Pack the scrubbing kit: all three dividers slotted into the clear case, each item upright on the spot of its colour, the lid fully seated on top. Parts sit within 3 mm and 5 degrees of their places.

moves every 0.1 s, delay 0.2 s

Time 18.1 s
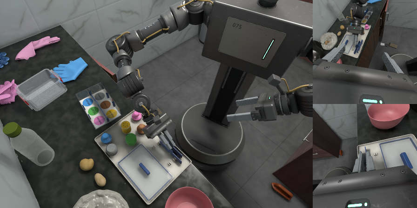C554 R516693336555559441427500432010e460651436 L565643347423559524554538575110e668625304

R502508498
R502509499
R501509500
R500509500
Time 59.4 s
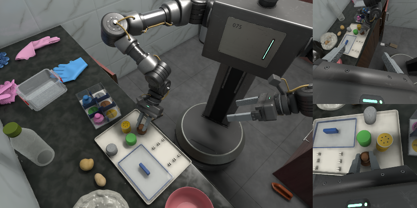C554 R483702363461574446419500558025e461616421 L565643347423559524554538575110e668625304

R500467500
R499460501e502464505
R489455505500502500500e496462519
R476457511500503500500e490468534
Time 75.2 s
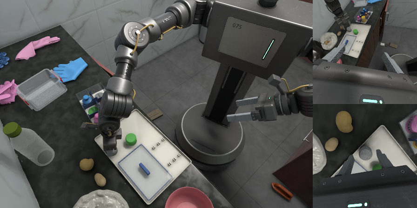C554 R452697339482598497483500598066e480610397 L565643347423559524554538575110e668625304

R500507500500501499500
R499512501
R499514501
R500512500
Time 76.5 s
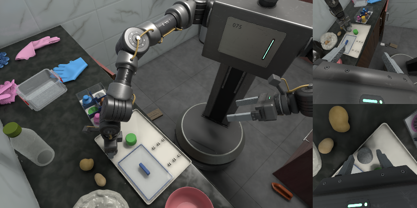C554 R452703339483599497484500599063e480614396 L565643347423559525554538575110e668625304

hold
R500500500500500500496
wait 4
R500492500
R500482500
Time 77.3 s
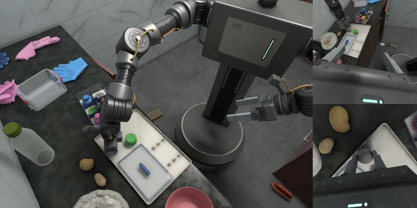C554 R452703339483599497484500599044e480614396 L565643347423559524554538575110e668625304

R500469500
R500461502
R497454510500501500500
R493455521500503500500
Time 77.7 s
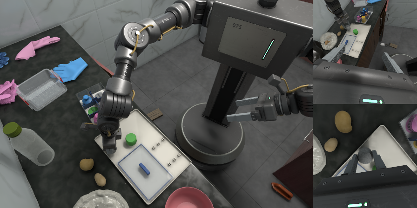C554 R452693339483599497484500599044e480608398 L565643347423559525554538575110e668625304

R486470537500506500500
R482486549500508500500
R480498556501509499500
R480499557501509499500e469494551
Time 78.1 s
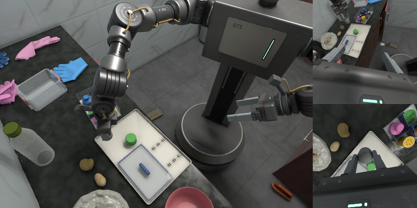C554 R447681351482598498490500600044e471598411 L565643347423559525554538575110e668625304

R480499556500509500500e475490549
R481499556500509500500e480488549
R481500556500509500500e482493549
R481500556501510499500e484498549
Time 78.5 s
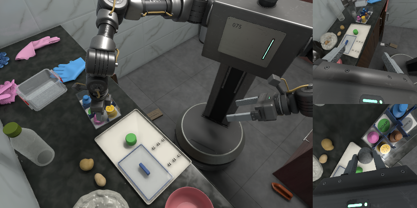C554 R440681374482598500503500600044e460594431 L565643347423559525554538575110e668625304

R480500557501510500500
R480499556500509500500
R480499557500509500500
R481500555500509500500
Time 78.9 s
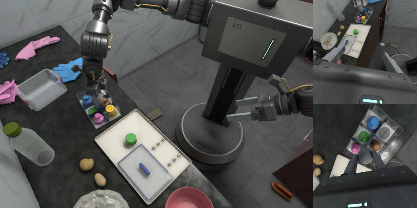C554 R433681396483599502515500599044e455595451 L565643347423559525554538575110e668625304

R484508546501507500500
R488515533501505500500
R494518517501503500500
R498515506
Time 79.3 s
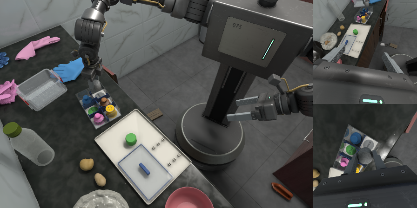C554 R427683415484599504525500597044e453599467 L565642347423559524554538575110e668625304

R500509501
R501505500
hold
hold
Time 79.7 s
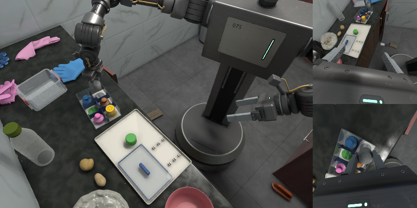C554 R426688416484599505526499596044e452601468 L565643347423559524554538575110e668625304

hold
R499508500e500500499
R499517500499500500500
R499525500
R499526500
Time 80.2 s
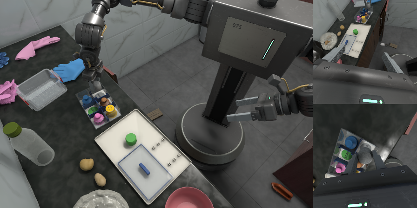C554 R426690416484599505526499596044e452602467 L565643347423559524554538575110e668625304

R500523500
R500517500
R501512500e499509499
R500510500e499509500
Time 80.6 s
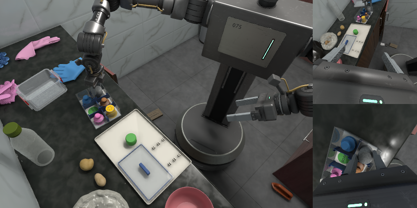C554 R426699416484599504526500596044e451606466 L565643347423559524554538575110e668625304

R500507500e499507499
R500504500e499505500
hold
hold
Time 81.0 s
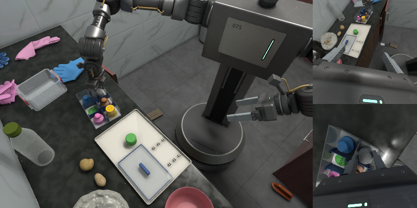C554 R426703416484599504526500596044e451609466 L565642347423559524554538575110e668625304

hold
hold
R500500500500500500510
R500500500500500500505
hold
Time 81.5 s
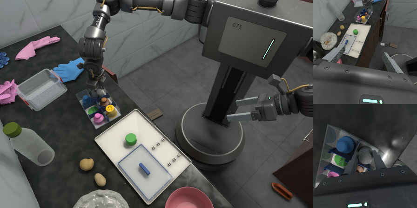C554 R426703416484599504526500596044e451609466 L565643347423559525554538575110e668625304

hold
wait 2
R500493500
R500485500
R500477500
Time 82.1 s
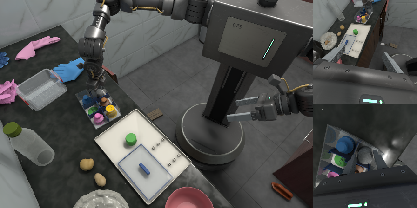C554 R426703416484599504526500596049e451609466 L565643347423559524554538575110e668625304

R502472498500500501519
R507467490500497503500
R514468480499493505500
R523479468499489508500e504483479
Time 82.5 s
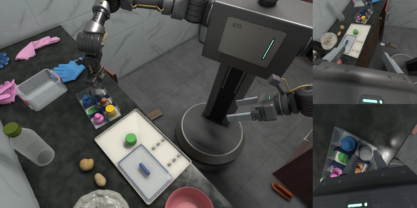C554 R426694416483598504526501596059e451605468 L565643347423559524554538575110e668625304

R529491459499486511500
R533499453499484512500
R534501452498484512500
R533501453498484512500
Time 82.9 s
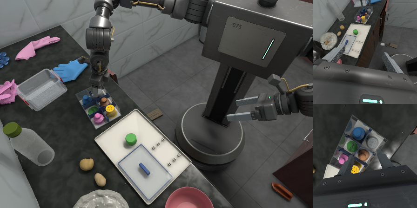C554 R435687403471596499511504599068e453599457 L565643347423559524554538575110e668625304

R533500452498484512500
R534500452498484512500e517494447
R534500452498484512500e521495446
R535500452498484512500e524497446
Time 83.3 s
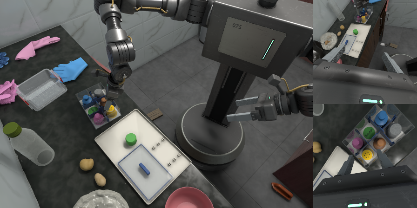C554 R447687383457590490488506599068e457598437 L565643347423559524554538575110e668625304

R534500453498484512500e528498447
R535500453498484512500e535493446
R533501454498484511500e538494449
R528509462498487509500
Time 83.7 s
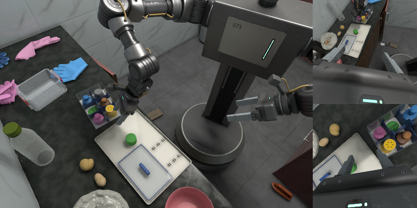C554 R461687364446581477466504594068e468596415 L565643347423559524554538575110e668625304

R520517473499491507500
R510520487
R502515495
R499510500499499500500
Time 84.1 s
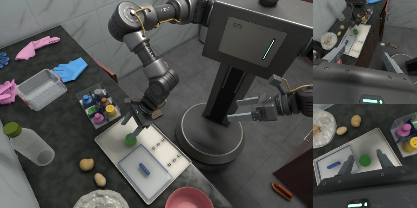C554 R471691350441574467451500587068e478600401 L565643347423559525554538575110e668625304

R500505501
hold
hold
hold
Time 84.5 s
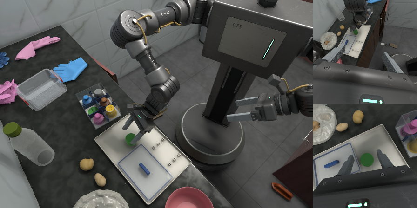C554 R471695350441574466450501587068e477602401 L565643347423559524554538575110e668625304

R500505501501501500500
R500511501
R501516501
R500516501
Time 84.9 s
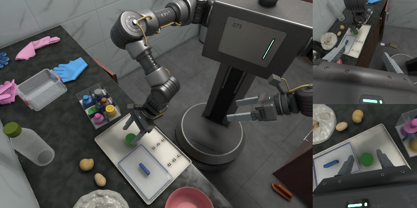C554 R471697350441574467451500587068e478604400 L565643347423559524554538575110e668625304

R500513501
R500508500
R501504500
hold
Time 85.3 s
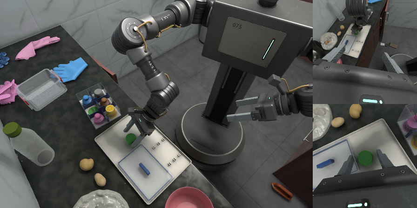C554 R471702350441574467451500587068e478608400 L565643347423559524554538575110e668625304

R500500500
R500500500500500500476
hold
hold
hold
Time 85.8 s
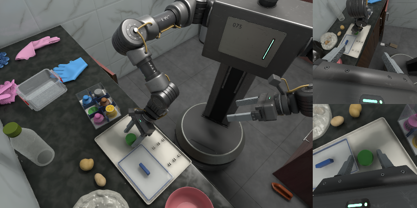C554 R471703350441574467451500587068e478608399 L565643347423559524554538575110e668625304

hold
R500500500500500500495
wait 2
R500492500
R500483500
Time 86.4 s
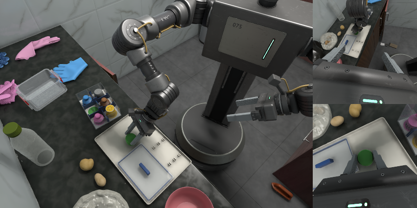C554 R471703350441574467451500587046e478608399 L565643347423559524554538575110e668625304

R500471500
R499463502e499470509
R493455505500502500500e498463514
R486456511500504500500
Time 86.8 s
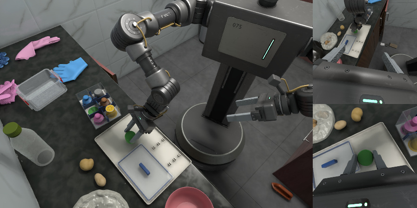C554 R471693350441574467451500587046e477601402 L565643347423559525554538575110e668625304

R473468521500508500500
R461484531500511500500
R454496536500513500500
R453499538500514500500
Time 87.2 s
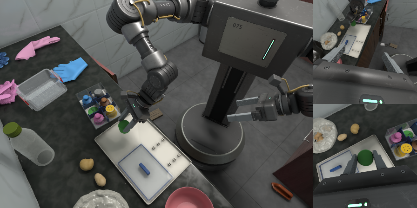C554 R462680358439574472459500591046e473591411 L565643347423559525554538575110e668625304

R454499537500514500500e481500530
R455498537500513501500
R455498537500513501500
R455499538500513500500
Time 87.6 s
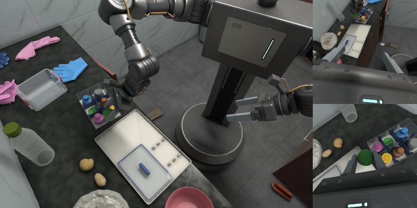C554 R444680373435574484476500597046e465591424 L565643347423559525554538575110e668625304

R455500536500514500500
R456501535500513500500e488504527
R466508528501510501500
R478515519500507501500
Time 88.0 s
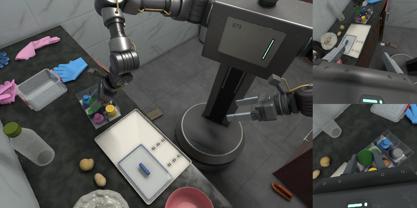C554 R426680388433574496495500600046e459594436 L565643347423559524554538575110e668625304

R489518510
R496514503
R500508501
R501504500
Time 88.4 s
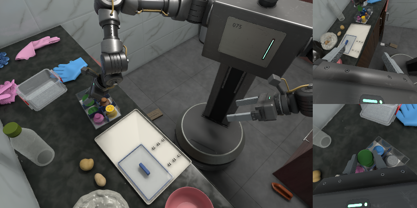C554 R420686393432574501501500600046e457598438 L565643347423559525554538575110e668625304

hold
hold
hold
R501508500500500499500
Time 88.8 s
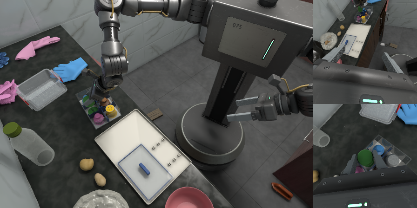C554 R420687393432574501501500600046e457599438 L565643347423559524554538575110e668625304

R502517500
R502525500
R501526500e496524499
R500523500e496523500
R500518501e498515500
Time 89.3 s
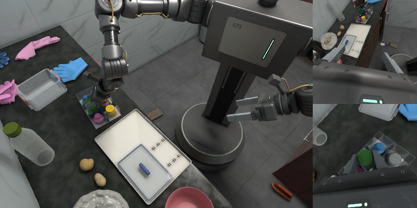C554 R421694393433574501501500600046e456605436 L565643347423559524554538575110e668625304

R500513500e499511499
R501510500e499509502
R500506500e498510503
R500504500e498509503
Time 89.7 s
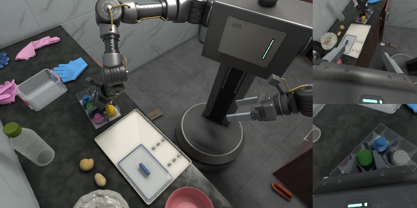C554 R421701393433574501501500600046e455610436 L565643347423559524554538575110e668625304

Re499505502
hold
hold
hold
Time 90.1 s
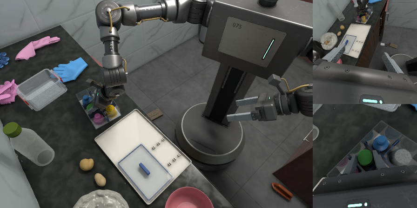C554 R421703393433574501501500600046e455613437 L565643347423559524554538575110e668625304

R501501500500500500510
R501501500500500500504
hold
hold
hold
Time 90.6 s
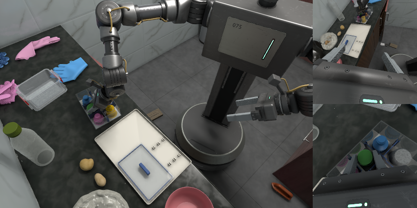C554 R421703393433574501501500600052e455613437 L565643347423559524554538575110e668625304

hold
R500493500
R500484500
R499474500
R501469499499500500531
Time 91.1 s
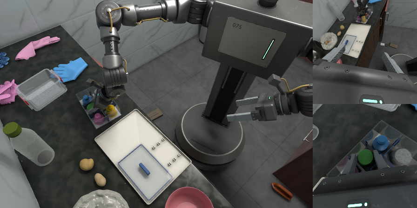C554 R421702393433574501501500600050e455611438 L565643347423559525554538575110e668625304

R507466492499498501500
R516468483499495501500e507477490
R527479470500491502500e514476473
R535491462499489503500e517482465
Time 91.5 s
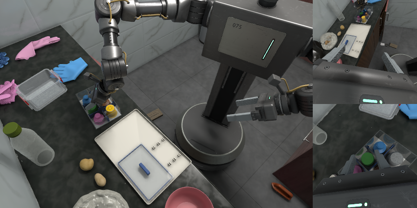C554 R422690391432574499499501600071e456604439 L565643347423559524554538575110e668625304

R539499457499488504500
R540501457498488504500
R540501457499488504500
R540501458498487503500e526496460
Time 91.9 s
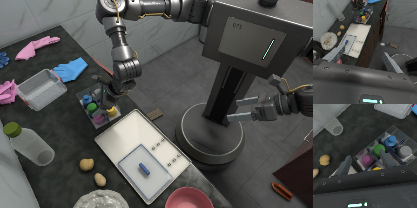C554 R435686376430571488484501599081e462600424 L565643347423559524554538575110e668625304

R540500457498487503500e530491460
R540500457498487504500e530493463
R541500457499488504500
R541501457499488503500
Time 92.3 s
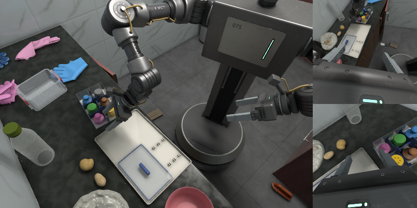C554 R451686359430567474467502594081e473598408 L565643347423559524554538575110e668625304

R540500458498488503500
R540501458498487504500
R540501458498487504500e529506474
R541501457498487504500e529506476
